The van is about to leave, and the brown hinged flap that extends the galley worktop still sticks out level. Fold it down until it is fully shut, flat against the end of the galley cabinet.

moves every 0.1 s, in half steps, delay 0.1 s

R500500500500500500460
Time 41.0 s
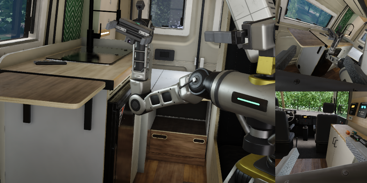C512 R491519546474507404408469523110e511587603 L547507451441507581578481559110e599572398

R498512506493504494460
R498528516484508483469
R499538520478510475500
R501536519476512475500
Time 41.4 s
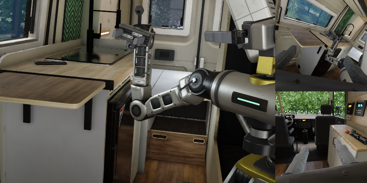C512 R491522549470502405407479529062e512592600 L547507451441507581578481559110e599572398

R504534516475512477500
R507532514475514477500
R507534514478514475500
R506536516478512475500
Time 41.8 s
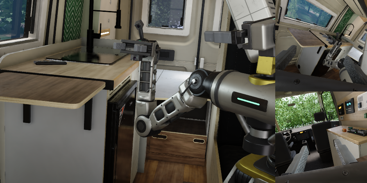C512 R492529552461491408408499539062e518605592 L547507451441507581578481559110e599572398

R503540519476512475500
R500542523476512475500
R497546526476510475500
R494550531476508475500
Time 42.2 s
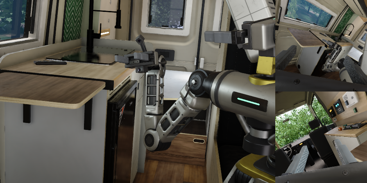C512 R493539557449482416415527546062e526616584 L547507451441507581579481559110e599572398

R489554534476508475500
R484558537476508475500
R480560538476508473500
R475560539478508474500
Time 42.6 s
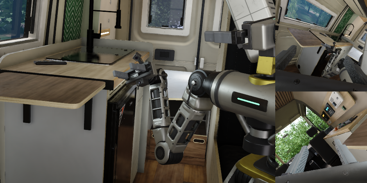C512 R490551565440477423426551543062e537624573 L547507451441507581579481559110e599572398

R471556538478510474500
R469554537476510473500
R469550533476512475500e518508472
R468544529476514475500e514506471
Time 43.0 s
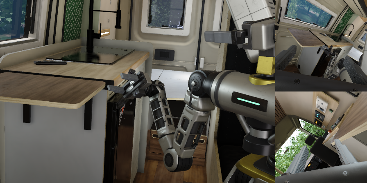C512 R484563573430477432441572536062e545628567 L547507451441507581578481559110e599572398

R469538525478514475500e513504474
R470534521478514475500
R469528517478516475500
R470524511478518475500
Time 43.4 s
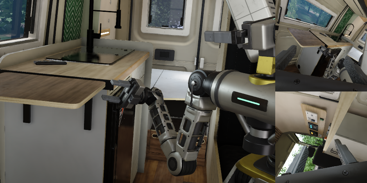C512 R478571577421479442457585529062e548629561 L547507451441507581578481559110e599572398

R474518505477518477500
R475514502479518478500
R474508495479520478500
R475504493479520476500
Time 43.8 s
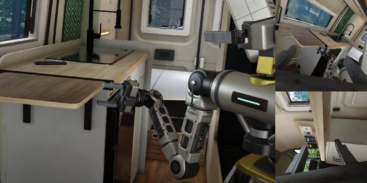C512 R471575579411486456476595518062e549629556 L547507451441507581578481559110e599572398

R474500487479520476500e481496468
R469498484481520478500
R470496482486518484500
R473496487490512489500
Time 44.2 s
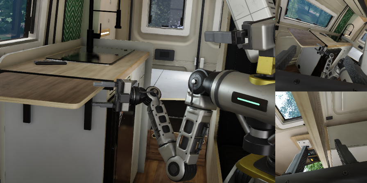C512 R465575576404496472495600505062e546628549 L547507451441507581578481559110e599572398

R479496492495506495500
R490498497
hold
hold
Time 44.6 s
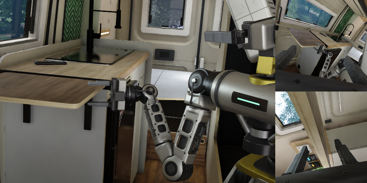C512 R461574574403500478500600500062e542627546 L547507451441507581578481559110e599572398

R500502500500500500460
R500502500500500500460
R500500500500500500460
hold
hold
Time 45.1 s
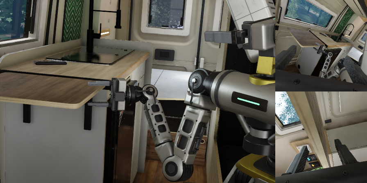C512 R461575574403500478500600500062e542627546 L547507451441507581578481559110e599572398

R500500500500500500465
hold
hold
hold
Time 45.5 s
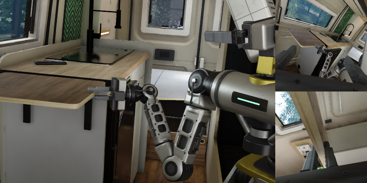C512 R461574574403500478500600500016e542627546 L547507451441507581578481559110e599572398

Re512506516
Re525510531
Re530508537
R500510500504500499500
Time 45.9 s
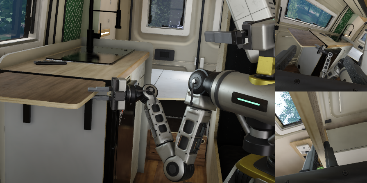C512 R461574574403500478500600501016e544628549 L547507451441507581578481559110e599572398

R500520500511500497500
R500536500522500495500
R500560500531500494500
R501580504538500489500
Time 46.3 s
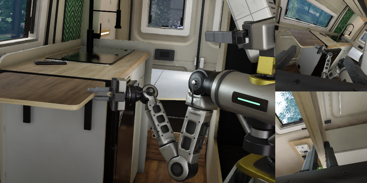C512 R461575574402501478499600506017e548629553 L547507450441507581579481559110e599572398

R502576509541500492500
R503554513536500495500
R504556518535500495500e551498528
R505556522535500495500e552496537
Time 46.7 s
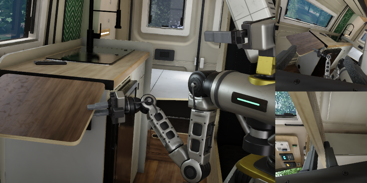C512 R461592576403514480506593536016e560630555 L547507451441507581578481559110e599572398

R505554526535500495500
R504552530535500495500
R506550533535500495500
R507548537535500495500
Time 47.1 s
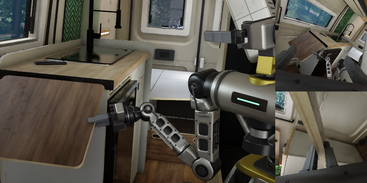C512 R462605582404523486510579561016e570629561 L547507451441507581578481559110e599572398

R508546541535500493500
R507542543535500493500
R508540548535500493500
R510536550535500493500
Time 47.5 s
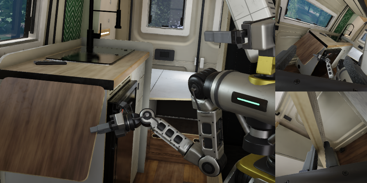C512 R464616591405530493513558581016e576628567 L547507451441507581578481559110e599572398

R509532552535500493500
R509528552533500494500
R509522552531500494500
R508518548528500495500
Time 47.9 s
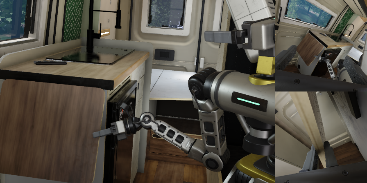C512 R466624603406535502515533593016e580625574 L547507451441507581578481559110e599572398

R507514543524500494500
R507510537520500495500
R506508531518500496500
R506506524513500497500
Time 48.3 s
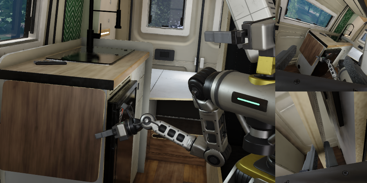C512 R467627612407537510515513598016e582623579 L547507451441507581578481559110e599572398

R505504520509500496500
R504502516507500498500
R503502511505500497500
R502502507502500499500
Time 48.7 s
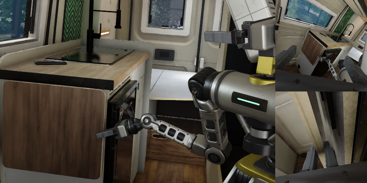C512 R468628617408537513515504599016e583622581 L547507451441507581578481559110e599572398

R502502507502500499500
hold
R503500505501500498500
R501500504501500498500
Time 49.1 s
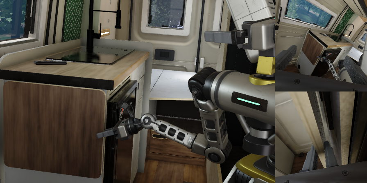C512 R468628618408537514516501599016e583622582 L547507451441507581578481559110e599572398

R503502505502500499500
R503500505
R502502507502500499500
hold
hold
R500500500500500500500
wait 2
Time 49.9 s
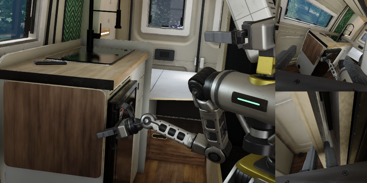C512 R468628619408537514515500599016e583621582 L547507450441507581578481559110e599572398

hold
R500500500500500500512
hold
hold
hold
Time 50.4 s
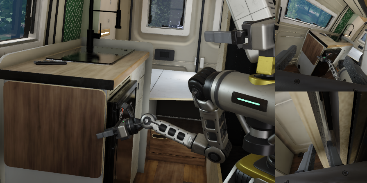C512 R468628619408537514516500599028e583621582 L547507451441507581578481559110e599572398

hold
Re505494512
R499500502502500499500e512486524
R500500500e515480529
R513494497e523482516
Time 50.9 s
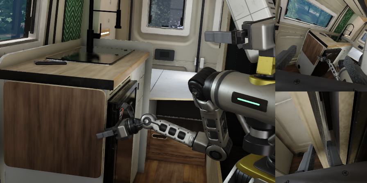C512 R468628619408537515516499599028e585620585 L547507451441507581578481559110e599572398

R531490494e535484501
R550480490e550480490
R566472486e566472484
R577468483e578458485
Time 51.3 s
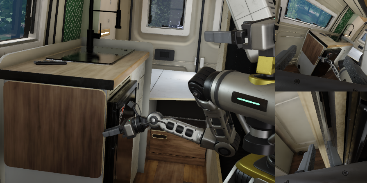C512 R476625617408537515516499599028e592616586 L547507451441507581578481559110e599572398

R580466480e585444485
R570470479e581434492
R557476480e567436497
R535486486e540458496
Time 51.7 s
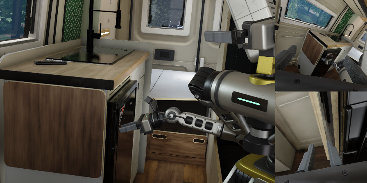C512 R491619613409538515516499599028e609605583 L547507451441507581579481559110e599572398

Re513484497
hold
hold
R500500500
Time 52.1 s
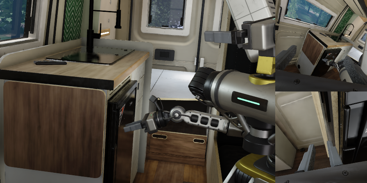C512 R495617612408538515516499599028e614599582 L547507451441507581579481559110e599572398

hold
hold
hold
hold
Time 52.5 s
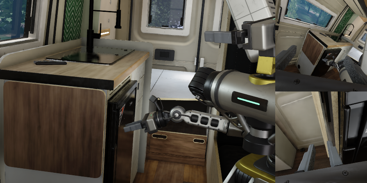C512 R495617612408537515515499599028e614599582 L547507451441507581578481559110e599572398

hold
hold
hold
hold
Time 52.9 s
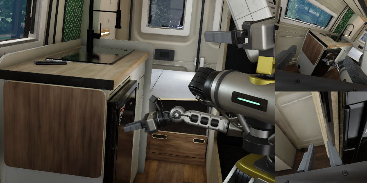C512 R495617612408537515515499599028e614599582 L547507451441507581578481559110e599572398

done
